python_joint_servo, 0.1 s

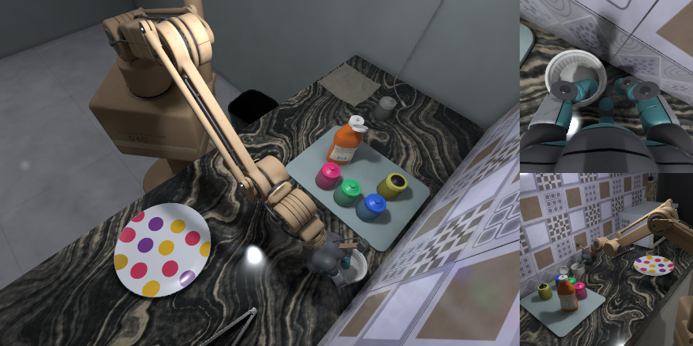R joints -47 68 124 12 46 84, 599 654 71, 37 61 -70, 77 -62 -13, 27, tips 0 -24 119, 21 12 120, -21 12 119. Torso joints 83. Camera 755 452 740, -53 -3 -85, -11 99 4
arm.servo_j([-0.819, 1.183, 2.172, 0.206, 0.796, 1.471])
arm.gripper.move(0.027)
arm.move_thumb(0.000, -0.024, 0.119)
arm.move_index(0.021, 0.012, 0.120)
arm.move_middle(-0.021, 0.012, 0.119)
torso.move(0.083)

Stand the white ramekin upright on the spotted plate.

arm.servo_j([-0.821, 1.227, 2.177, 0.203, 0.796, 1.474])
arm.move_thumb(0.000, -0.025, 0.119)
arm.move_middle(-0.021, 0.013, 0.120)
